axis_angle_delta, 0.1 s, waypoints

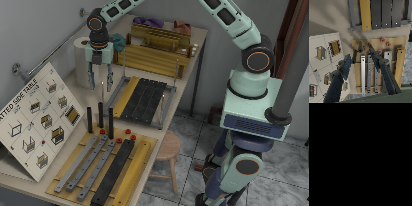R 585 69 229, 0 0 -100, -99 -17 0, 54. Camera 135 1094 1049, 17 -76 -63, -96 -27 7

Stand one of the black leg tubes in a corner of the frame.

position: 0.2 0.9 -4.6; rotation: 0.67 -0.49 0.55 0.4
